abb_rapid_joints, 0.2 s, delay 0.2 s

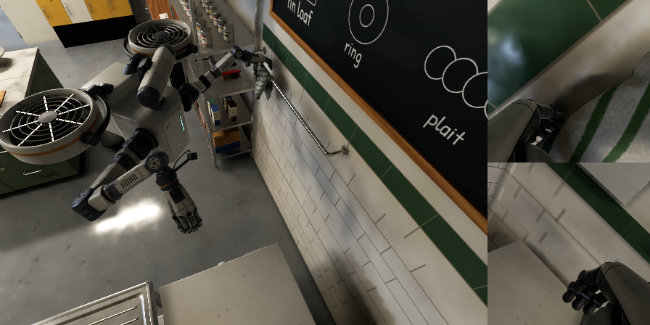R joints 127 81 -93 127 -112 99 -113, 401 -334 1323, 15 -9 -98, 85 -50 18, 47, tips 15 15 124, 21 78 125, 4 78 126, -13 78 122, -28 80 109. L joints -35 54 82 83 57 -64 -6, 240 711 1213, 25 24 -94, -66 -66 -35, 84, tips 15 3 124, 21 -96 125, 4 -96 126, -13 -97 122, -28 -97 106. Torso joints 753. Camera 695 -573 2082, -25 55 -80, 91 42 0
T_ROB_R: MoveAbsJ [126.8,81.0,-93.3,126.7,-111.6,98.9,-112.6], vmax, fine, tool0;
T_ROB_R: g_MoveTo 47.3;
T_ROB_R: Set_thumb [15.1,15.4,124.0];
T_ROB_R: Set_index [21.2,78.0,125.1];
T_ROB_R: Set_middle [4.0,77.6,125.6];
T_ROB_R: Set_ring [-12.6,78.4,121.6];
T_ROB_R: Set_little [-28.0,80.3,109.3];
T_ROB_L: MoveAbsJ [-34.8,54.3,81.9,83.2,56.7,-64.2,-6.3], vmax, fine, tool0;
T_ROB_L: g_MoveTo 83.7;
T_ROB_L: Set_thumb [15.1,2.8,124.2];
T_ROB_L: Set_index [20.7,-95.6,125.0];
T_ROB_L: Set_middle [4.0,-96.2,125.5];
T_ROB_L: Set_ring [-12.7,-96.6,121.7];
T_ROB_L: Set_little [-27.9,-96.9,106.2];
Set_torso [753.0];

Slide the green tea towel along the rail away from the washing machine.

T_ROB_R: g_MoveTo 47.6;
T_ROB_R: Set_thumb [15.2,15.5,124.0];
T_ROB_R: Set_index [21.0,77.7,125.5];
T_ROB_R: Set_middle [3.9,77.7,125.6];
T_ROB_R: Set_ring [-12.9,77.6,121.8];
T_ROB_R: Set_little [-27.9,80.5,109.3];
T_ROB_L: MoveAbsJ [-35.3,50.5,93.7,96.0,56.8,-71.4,-4.7], vmax, fine, tool0;
T_ROB_L: Set_thumb [15.1,3.0,124.2];
T_ROB_L: Set_index [20.4,-96.4,124.9];
T_ROB_L: Set_middle [4.0,-96.3,125.5];
T_ROB_L: Set_ring [-12.9,-95.9,121.8];
T_ROB_L: Set_little [-28.4,-97.0,106.4];
